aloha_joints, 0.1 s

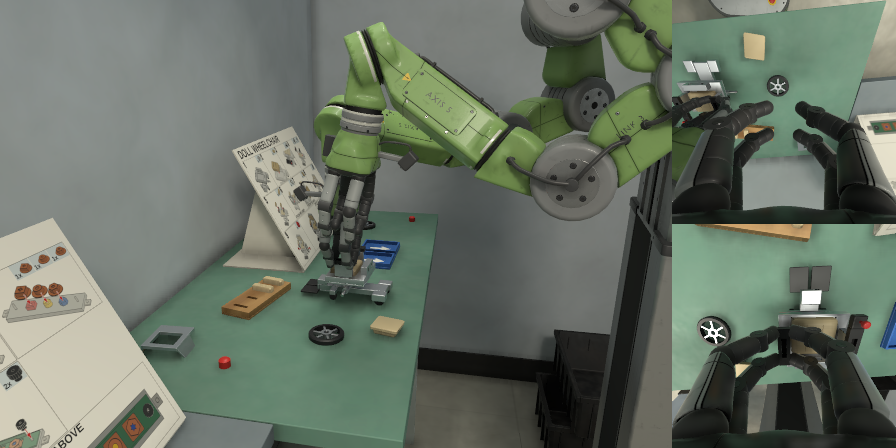R joints -34 -17 76 45 134 130 -105, 426 40 888, 0 1 -100, 4 -100 -1, 7, tips 18 -11 145, 18 11 146, -18 12 145, -18 -11 145. L joints -5 -56 88 93 63 -155 -20, 374 182 999, 17 3 -99, -1 100 3, 23, tips 19 20 147, 18 -20 147, -18 -20 147, -18 19 146. Torso joints 735. Base. Camera 119 918 1245, 32 -90 -29, -94 -34 -1
[-0.094, -0.970, 1.530, 1.617, 1.096, -2.697, -0.346, 0.19, 0.019, 0.020, 0.147, 0.018, -0.020, 0.147, -0.018, -0.020, 0.147, -0.018, 0.019, 0.146, -0.599, -0.299, 1.321, 0.785, 2.332, 2.262, -1.830, 0.05, 0.018, -0.011, 0.145, 0.018, 0.011, 0.146, -0.018, 0.012, 0.145, -0.018, -0.011, 0.145, 0.735, 0.000, 0.000, 0.000]

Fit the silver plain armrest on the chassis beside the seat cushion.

[-0.093, -0.967, 1.532, 1.611, 1.097, -2.698, -0.345, 0.19, 0.019, 0.020, 0.147, 0.018, -0.020, 0.147, -0.018, -0.020, 0.147, -0.018, 0.019, 0.146, -0.598, -0.297, 1.296, 0.790, 2.348, 2.237, -1.815, 0.00, 0.018, 0.021, 0.123, 0.018, -0.036, 0.107, -0.018, -0.035, 0.108, -0.018, 0.035, 0.110, 0.735, 0.000, 0.000, 0.000]
